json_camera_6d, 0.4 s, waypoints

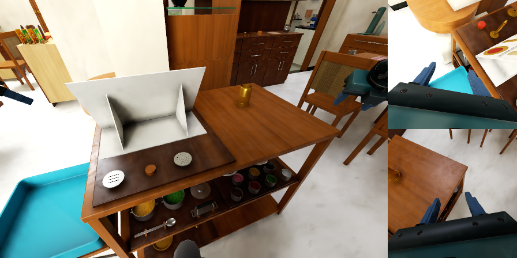R 481 -78 490, 26 34 90, 89 28 -36, 60. L -550 -100 496, 8 23 97, 94 29 -15, 77. Base. Camera 442, 0 -79 -61
{"right": {"position": [0.481, -0.078, 0.490], "rotation": [0.371, -0.901, 0.226, 0.890, 0.276, -0.362], "gripper": 0.060}, "left": {"position": [-0.550, -0.100, 0.496], "rotation": [0.318, -0.928, 0.196, 0.945, 0.293, -0.149], "gripper": 0.077}, "base": [0.000, 0.000, 0.000]}

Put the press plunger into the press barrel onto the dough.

{"right": {"position": [0.481, -0.078, 0.490], "rotation": [0.371, -0.900, 0.227, 0.890, 0.276, -0.363], "gripper": 0.060}, "left": {"position": [-0.550, -0.100, 0.496], "rotation": [0.318, -0.928, 0.195, 0.945, 0.293, -0.149], "gripper": 0.077}, "base": [-0.022, 0.073, -0.176]}
